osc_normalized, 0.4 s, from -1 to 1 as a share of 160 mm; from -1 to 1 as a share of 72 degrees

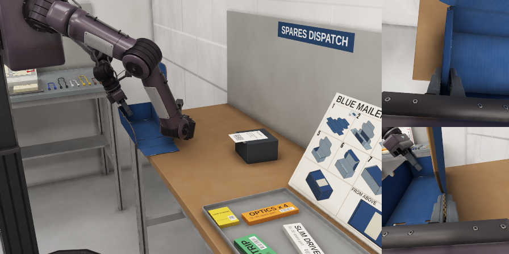R 483 -131 902, 18 96 -23, 98 -20 -5, 3. L 429 120 896, 43 -10 -90, -20 -98 1, 14. Base. Camera -239 -1513 1447, 48 81 -34, 85 -52 -3

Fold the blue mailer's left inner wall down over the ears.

[0.000, -0.001, 0.000, 0.000, 0.000, 0.000, 1.00, 0.008, 0.020, 0.000, 0.028, -0.006, 0.000, 0.86, 0.000, 0.000, 0.000]
